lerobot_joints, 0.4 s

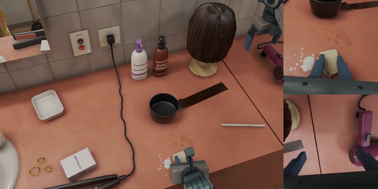R joints 48 0 67 0 -115 0, 725 -241 169, 0 0 -100, 0 -100 0, 110. L joints -24 -3 122 11 -50 162, 440 193 18, 75 -16 -64, -21 -98 0, 27. Torso joints 852. Camera 43 469 947, 59 -20 -78, -32 -95 0
{"right_j1.pos": 48.1, "right_j2.pos": 0.0, "right_j3.pos": 67.4, "right_j4.pos": -0.1, "right_j5.pos": -115.4, "right_j6.pos": 0.0, "right_grip.pos": 100, "left_j1.pos": -24.0, "left_j2.pos": -3.2, "left_j3.pos": 122.5, "left_j4.pos": 11.0, "left_j5.pos": -49.5, "left_j6.pos": 162.1, "left_grip.pos": 25, "t1.pos": 851.6}

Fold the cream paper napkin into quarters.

{"right_j1.pos": 48.1, "right_j2.pos": 0.0, "right_j3.pos": 67.2, "right_j4.pos": -0.1, "right_j5.pos": -115.3, "right_j6.pos": 0.0, "right_grip.pos": 100, "left_j1.pos": -25.7, "left_j2.pos": 7.7, "left_j3.pos": 122.8, "left_j4.pos": 31.3, "left_j5.pos": -52.2, "left_j6.pos": 147.6, "left_grip.pos": 23, "t1.pos": 851.5}
